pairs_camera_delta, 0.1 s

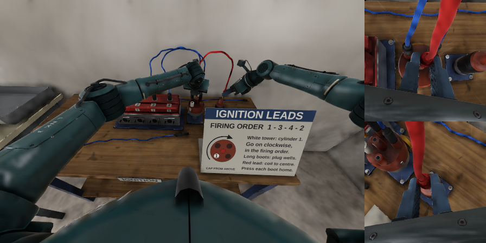R 232 -151 645, -47 22 86, 67 -54 50, 16. L 79 -158 641, 17 7 98, 96 23 -18, 16. Base. Head 2 47. Camera 571, 0 -69 -73

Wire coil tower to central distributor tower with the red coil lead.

R: position x=-3 y=+2 z=+8 rotation rx=+0.1 ry=+0.0 rz=+0.0 grip=-16 | L: position x=+3 y=+4 z=+12 rotation rx=+0.0 ry=+0.0 rz=+0.0 grip=-16 | base forward=+0 left=+0 turn_left=+0.0 | head pan=+0.1 tilt=+0.0
